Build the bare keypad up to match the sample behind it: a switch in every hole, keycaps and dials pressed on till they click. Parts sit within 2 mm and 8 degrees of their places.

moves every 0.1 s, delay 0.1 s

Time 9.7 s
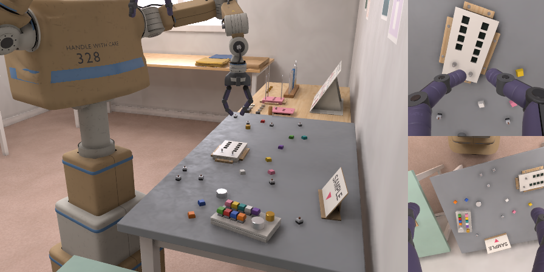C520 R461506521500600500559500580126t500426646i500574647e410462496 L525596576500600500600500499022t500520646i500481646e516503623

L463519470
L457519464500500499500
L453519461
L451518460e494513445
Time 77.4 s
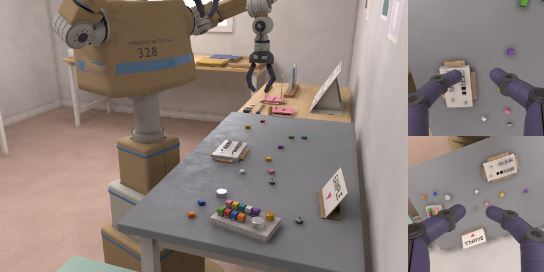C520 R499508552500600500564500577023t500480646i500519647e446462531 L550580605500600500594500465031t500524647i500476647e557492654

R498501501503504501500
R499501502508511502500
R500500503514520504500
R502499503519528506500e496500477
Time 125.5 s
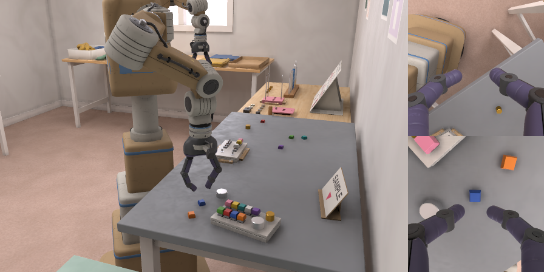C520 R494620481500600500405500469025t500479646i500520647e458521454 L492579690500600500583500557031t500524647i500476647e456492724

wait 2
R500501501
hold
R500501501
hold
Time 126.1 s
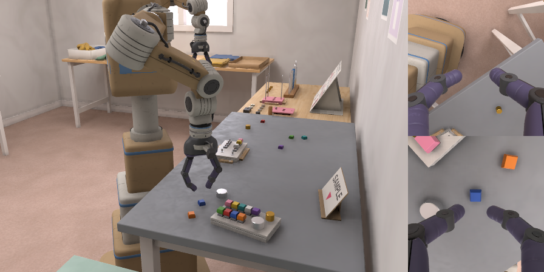C520 R494620481500600500405500469025t500479646i500520647e458521454 L492579690500600500583500557031t500524647i500476647e456492724

hold
hold
R499510500500498500500
R500520500500497500500e513499498
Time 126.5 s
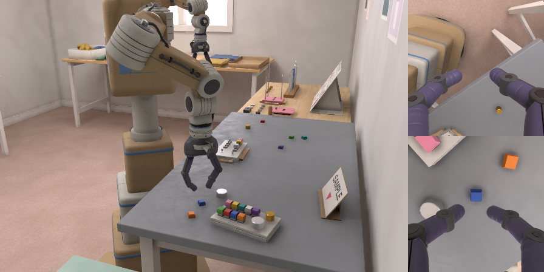C520 R494620481500600500405500468025t500479646i500520647e458521454 L492579690500600500582500557031t500524647i500476647e456492724

R500523499500497500500e519497499
R499521499e521496500
R499517500500499499500e516497500
R499511500e511498501
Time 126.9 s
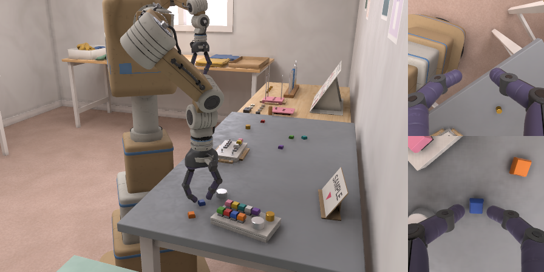C520 R494629481499600500406499465025t500479646i500520647e467520454 L492580690500600500582500557031t500524647i500476647e456492724

R499506500e505500501
hold
Ri500501500
hold
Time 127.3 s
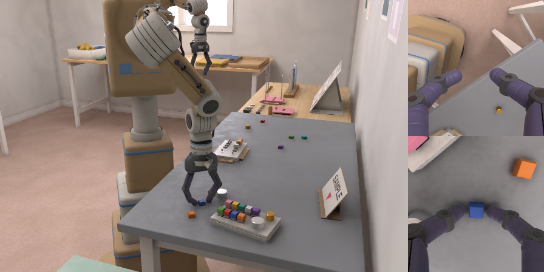C520 R494631481500600500406500465025t500479646i500520646e469520454 L492580690500600500582500557031t500524647i500476647e456492724

Rt500504500i500496500
R499501500
R499501500500501500500t500504500
Rt500504500i500496500
Rt500504500i500496500
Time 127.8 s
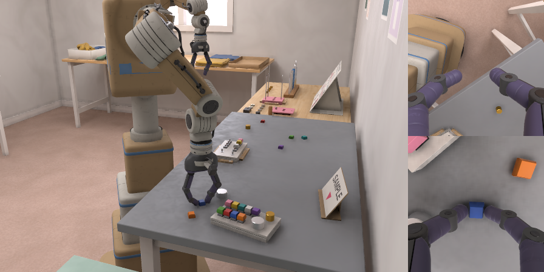C520 R494631481500600500406500465018t500483646i500517646e469520454 L492580690500600500582500557031t500524647i500476647e456492724

Rt500504500i500496500
Rt500501500i500499500
R499501500t500511495i500484493
R499500500t500521489i500469483
R499495501t500528484i500461474e500496500
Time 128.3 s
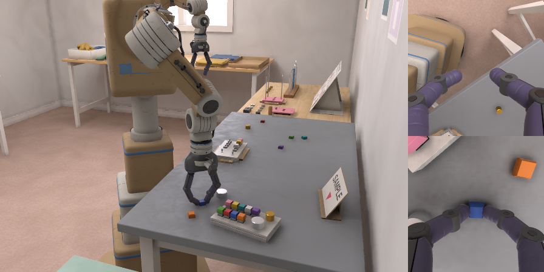C520 R494631481500600500406500465011t500486645i500514646e469520454 L492580690500600500582500557031t500524647i500476647e456492724

R499488502t500526485i500462476
R503477508500501500500t500526485
R509468516500503500500
R515472526500506500500i500462476
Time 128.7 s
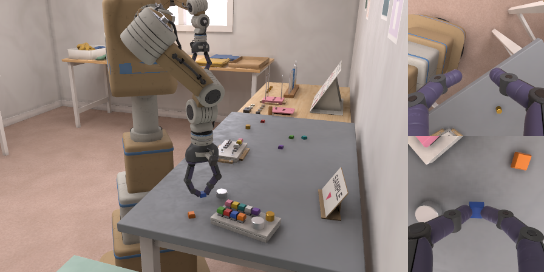C520 R495623484500600500406500467009t500488645i500513645e467518454 L492579690500600500582500557031t500524647i500476647e456492724

R520482536500508500500
R524488545500510501500
R524491549500511501500
R523495552500511500500
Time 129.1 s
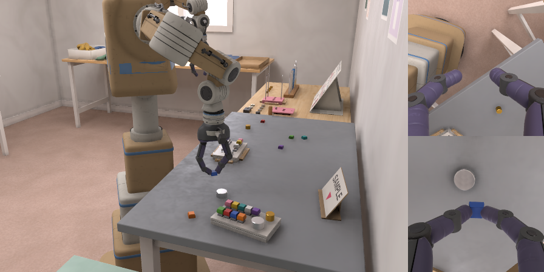C520 R505615500500600500402500479009t500488645i500513645e481519457 L492579690500600500582500557031t500524647i500476647e456492724

R521499553500511500500e571504539
R519501554500511500500e567503549
R517501553500511500500
R514501556501512501500e549501557
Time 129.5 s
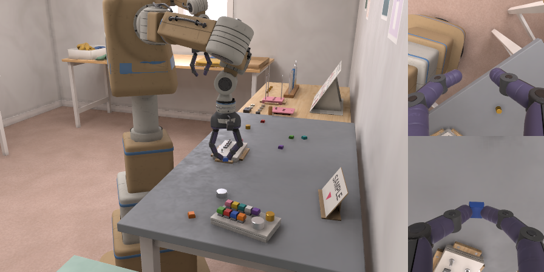C520 R514614523500600499400500495009t500488645i500513645e511522473 L492580690500600501583500557031t500524647i500476647e456492724

R512500557501512500500e542497561
R509500556500511500500e534494564
R506501556500511500500e526495564
R504501558501511500500e518499562
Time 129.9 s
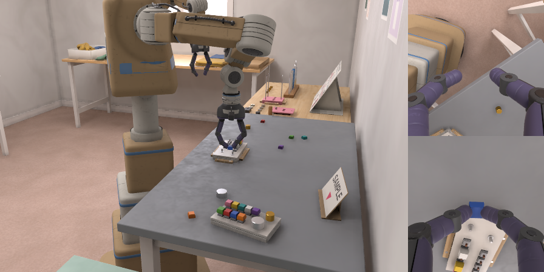C520 R519614548500600499401500512009t500488645i500513645e530521499 L492579690500600500582500557031t500524647i500476647e456492724

R501500555501510500500e511500556
R498501552501510500500e506495557
R497502545501509499500e502495548
R497503535501507499500
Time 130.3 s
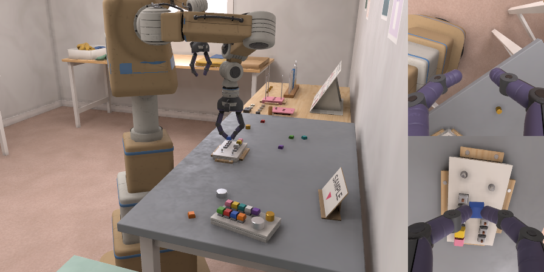C520 R519614571500600500404500527009t500488645i500513645e535520525 L492579691500600500583500557031t500524647i500476647e456492724

R496504524500505500500
R497503515
R498503509501501500500
hold
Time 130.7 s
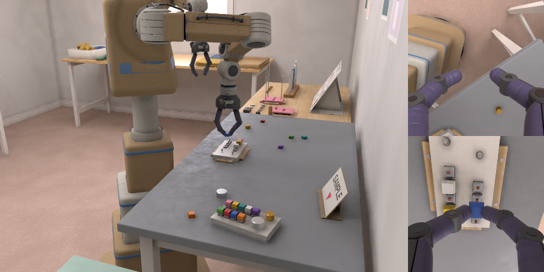C520 R518616581500600499406500533009t500488645i500513645e535521538 L492580691500600500583500557031t500524647i500476647e456492724

hold
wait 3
R499501498
hold
hold
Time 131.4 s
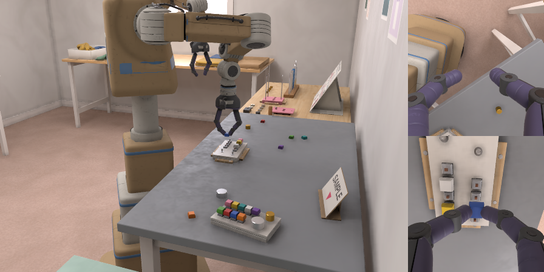C520 R518616581500600500406500533009t500488645i500513645e535521538 L492580691500600500582500557031t500524647i500476647e456492724

R499500499
hold
R499502499
R499507499500501500500
R499512499
R499515499
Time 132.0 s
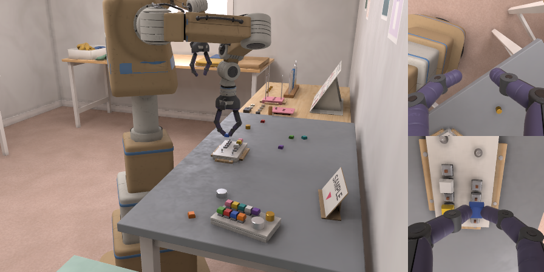C520 R518617581500600500406500534009t500488645i500513645e535522538 L492580691500600500582500557031t500524647i500476647e456492724

R500514499500500499500
R499512499
R499509500
R499508500
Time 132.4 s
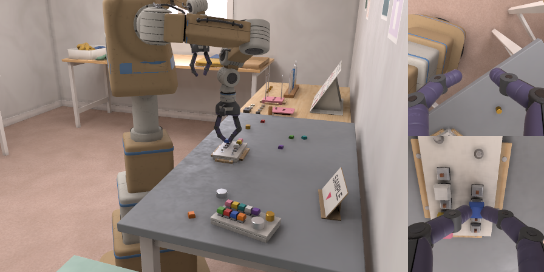C520 R518622581500600500406500534009t500488645i500513645e534526538 L492580691500600500582500557031t500524647i500476647e456492724

R499508499
R499509499
R499511499
R499510498
